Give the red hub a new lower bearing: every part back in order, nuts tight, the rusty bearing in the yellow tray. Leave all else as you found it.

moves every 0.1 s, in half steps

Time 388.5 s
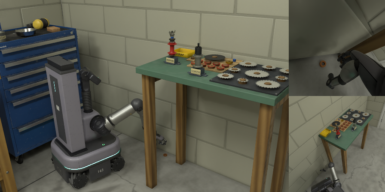C523 R520825779501600507599500486030t513511594i513569595m505537562r492534555e481719739

Rt501514496i502485494m500500498r500500499
Rt500498499i500501498m500500501r501500500
Rt500498499i500502499m500500501
hold
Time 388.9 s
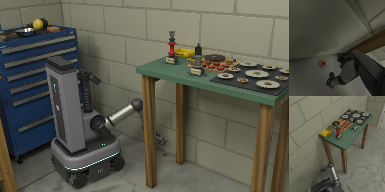C523 R520825779501600507599500486026t513513592i513566592m505537562r492534555e481719739

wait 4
R501500498
hold
hold
hold
R516520503
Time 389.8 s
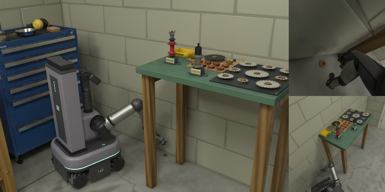C523 R521825779501600507599500486029t513511591i513567591m505537562r492534555e481719739

R534542506
R545560509
R547564510
R538560507
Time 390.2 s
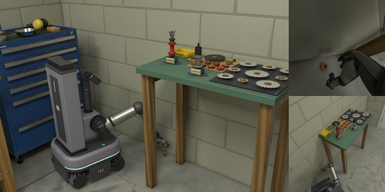C523 R527833780501600507599500486029t513511591i513567591m505537562r492534555e484728743

R528554504
R516548503
R508540502
R502526501
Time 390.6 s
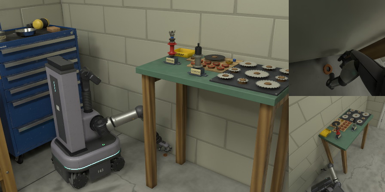C523 R531842781501600507599500486029t513511591i513567591m505537562r492534555e486736745

hold
R500502500
hold
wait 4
R500500500
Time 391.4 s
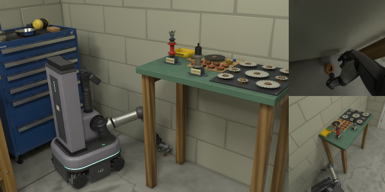C523 R531844781501600507599500486029t513511591i513567591m505537562r492534555e486737746

R500506500
R499510502
R499512502
R499512502
